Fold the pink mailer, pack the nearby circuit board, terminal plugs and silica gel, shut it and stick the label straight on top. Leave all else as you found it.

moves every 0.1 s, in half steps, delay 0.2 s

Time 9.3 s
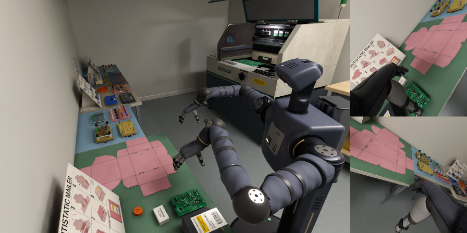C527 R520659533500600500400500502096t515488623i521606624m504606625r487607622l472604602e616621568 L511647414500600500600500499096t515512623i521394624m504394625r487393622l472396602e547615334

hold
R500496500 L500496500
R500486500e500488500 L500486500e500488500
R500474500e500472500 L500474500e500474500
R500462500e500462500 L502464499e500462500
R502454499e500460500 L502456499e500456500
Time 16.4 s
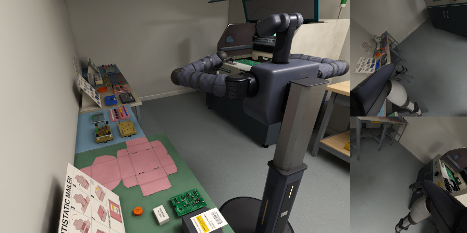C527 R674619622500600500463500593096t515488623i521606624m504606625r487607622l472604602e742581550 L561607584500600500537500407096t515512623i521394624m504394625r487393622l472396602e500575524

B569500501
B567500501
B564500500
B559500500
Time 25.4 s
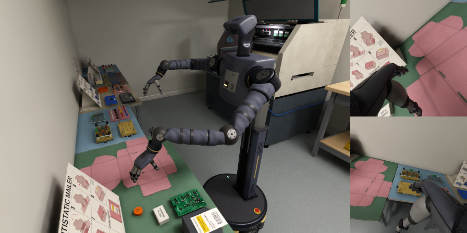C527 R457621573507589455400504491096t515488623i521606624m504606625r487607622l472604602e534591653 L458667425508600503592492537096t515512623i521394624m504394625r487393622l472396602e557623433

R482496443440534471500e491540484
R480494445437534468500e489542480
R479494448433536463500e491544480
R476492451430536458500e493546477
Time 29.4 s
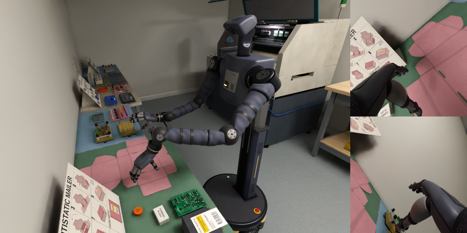C527 R432656526412547493462421452096t515488623i521606624m504606625r487607622l472604602e541651598 L458667425508600503592492537096t515512623i521394624m504394625r487393622l472396602e557623433

R491504490501502477500
R488504489501504470500
R486508490501506464500
R486510488500504462500
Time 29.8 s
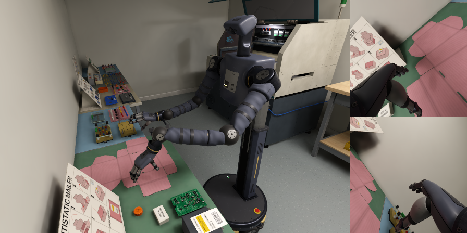C527 R431657525419559495450428453096t515488623i521606624m504606625r487607622l472604602e535647599 L458667425508600503593492537096t515512623i521394624m504394625r487393622l472396602e557623433

R486510488500504460500
R486508488500504460500
R486508488500504462500
R484510488500506462500
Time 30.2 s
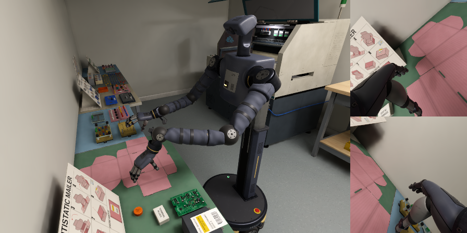C527 R428660523439580499429445455096t515488623i521606624m504606625r487607622l472604602e523640598 L458667425508600503592492537096t515512623i521394624m504394625r487393622l472396602e557623433

R484510488500506462500
R484508488500504462500
R484510488500504462500
R484510488500504462500 L500506500
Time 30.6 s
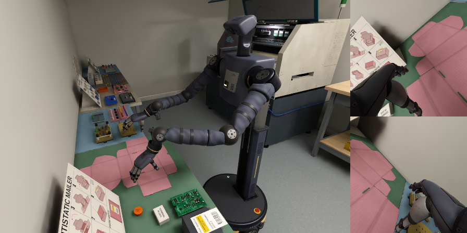C527 R425663520464593501415468458096t515488623i521606624m504606625r487607622l472604602e514633591 L458667425508600503592492537096t515512623i521394624m504394625r487393622l472396602e557623433

R484512488501506464500 L500512500
R484520488502506466500 L502522499
R486528490501504470500 L502530499499498498500
R492536494500502479500 L500532500
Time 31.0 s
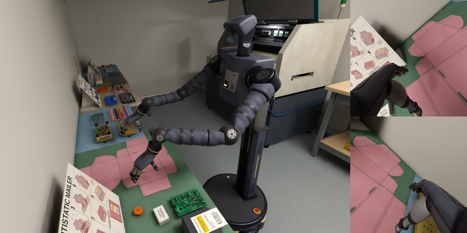C527 R423666518492600503408494461096t515488623i521606624m504606625r487607622l472604602e506625580 L458669425508600503592492537096t515512623i521394624m504394625r487393622l472396602e558624434

R495540497500502485500 L499530503
R496536499 L501522502
R497528499501500497500 L503514501
R500516500 L502506499
